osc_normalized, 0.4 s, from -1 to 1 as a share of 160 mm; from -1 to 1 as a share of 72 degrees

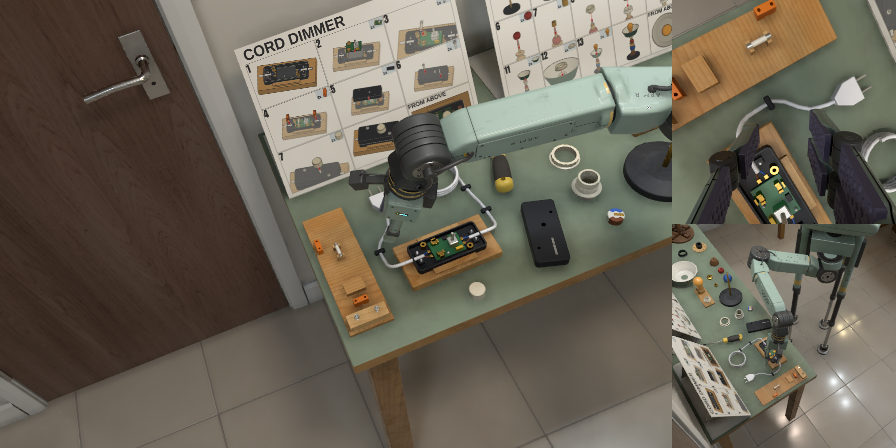R 720 -192 100, 29 -11 -95, 23 -96 18, 42. Base. Camera 437 365 966, 35 -48 -80, -91 -40 -15

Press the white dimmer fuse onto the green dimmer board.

[0.455, 0.171, -0.106, 0.004, 0.174, 0.314, 0.30, 0.000, 0.000, 0.000]
